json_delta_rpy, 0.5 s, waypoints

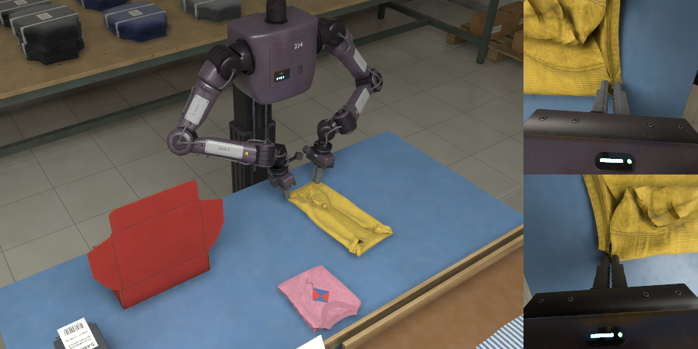R 257 -94 17, 6 21 -98, 100 -1 6, 3. L 245 58 18, 6 -21 -98, -100 -1 -6, 7. Base. Camera 1588 -1091 1350, -67 45 -60, 56 83 -1

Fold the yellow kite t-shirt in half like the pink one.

{"right": {"position": {"x": 2.0, "y": 0.2, "z": -0.2}, "rotation": {"roll": -0.1, "pitch": 0.4, "yaw": 0.3}, "grip": 0.02}, "left": {"position": {"x": 3.5, "y": -0.3, "z": -1.4}, "rotation": {"roll": 0.0, "pitch": 0.3, "yaw": 0.1}}}
